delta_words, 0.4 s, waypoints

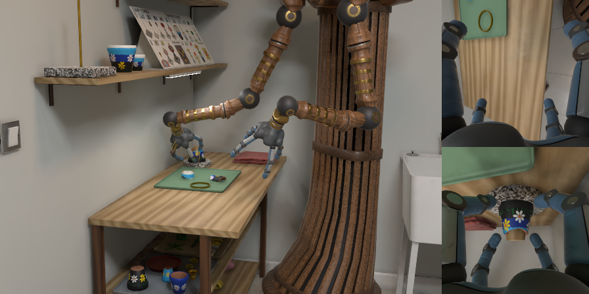R -163 576 2880, 32 74 59, -38 -47 80, 94, tips 0 -57 179, 57 0 179, 0 56 179, -57 0 179. L 152 447 2200, -38 79 48, 87 13 48, 195, tips 0 110 179, 110 0 179, 0 -110 179, -110 0 179. Base. Camera 1459, 0 18 98, 100 -1 0

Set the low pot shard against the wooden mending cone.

R right 20 up 40 near 50 tipnear 11 ccw 6 tipright 7 open 4t500498500i503500500m500503500r497500500 L near 1 tipaway 0 B500500500
